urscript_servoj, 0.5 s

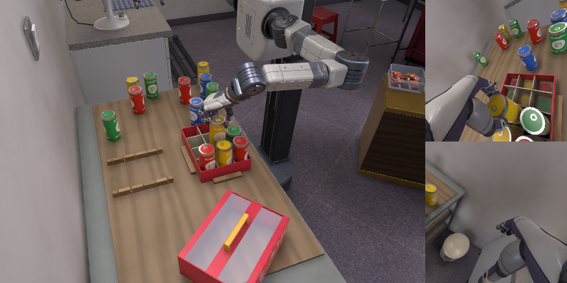R joints 109 69 -77 120 -97 90 -130, 480 -287 1133, 0 0 -100, 100 0 0, 96, tips 15 -12 123, 21 106 124, 4 106 125, -13 107 122, -28 104 102. L joints 71 96 -65 100 119 -68 -45, 437 474 1000, -1 -2 -100, -70 71 -1, 45, tips 15 -17 124, 24 -77 126, 6 -76 125, -10 -43 56, -22 -42 51. Torso joints 648. Camera 736 1254 1649, -26 -71 -66, -94 34 0
servoj([1.9047, 1.2116, -1.3407, 2.1024, -1.6957, 1.5715, -2.2628]) # right
rq_move(0) # right
set_thumb([0.015, -0.012, 0.123]) # right
set_index([0.021, 0.106, 0.124]) # right
set_middle([0.004, 0.106, 0.125]) # right
set_ring([-0.013, 0.107, 0.122]) # right
set_little([-0.028, 0.104, 0.102]) # right
servoj([1.2336, 1.6746, -1.1315, 1.7372, 2.0800, -1.1938, -0.7776]) # left
rq_move(136) # left
set_thumb([0.015, -0.017, 0.124]) # left
set_index([0.024, -0.077, 0.126]) # left
set_middle([0.006, -0.076, 0.125]) # left
set_ring([-0.010, -0.043, 0.056]) # left
set_little([-0.022, -0.042, 0.051]) # left
set_torso([0.648])

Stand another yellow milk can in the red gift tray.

servoj([1.9045, 1.2129, -1.3406, 2.1030, -1.6957, 1.5712, -2.2632]) # right
servoj([1.1655, 1.6850, -1.2119, 1.7511, 2.0971, -1.0597, -0.8532]) # left
rq_move(175) # left
set_thumb([0.016, -0.035, 0.121]) # left
set_index([0.023, -0.067, 0.124]) # left
set_middle([0.006, -0.067, 0.123]) # left
set_little([-0.021, -0.041, 0.051]) # left
